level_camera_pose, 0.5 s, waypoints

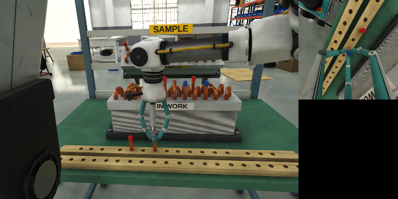R 7 360 562, 0 100 0, 9 0 100, 11, tips 0 -11 199, 11 6 199, -11 6 199. Base. Camera 405, -1 36 93, 100 3 0
R502590390500600500509500600011t500500500i500500500m500500500 B500500500

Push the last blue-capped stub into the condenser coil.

R502570391500600500509500600000t500506498i492495497m509495497
